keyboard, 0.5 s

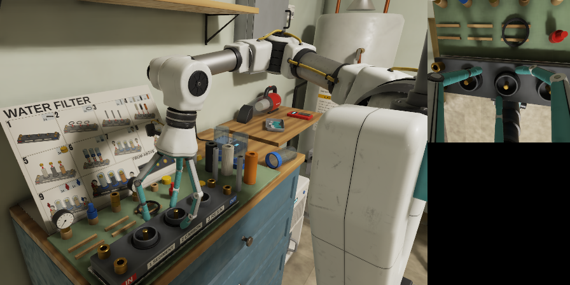R -92 372 494, -14 99 -9, 90 17 41, 76, tips 0 -45 200, 39 22 200, -38 23 200. Base. Camera 433, 1 38 93, 100 -2 0

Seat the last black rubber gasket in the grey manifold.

> a12 r27 w12 i3 q12 l1 z3 middle -1 -1 -1
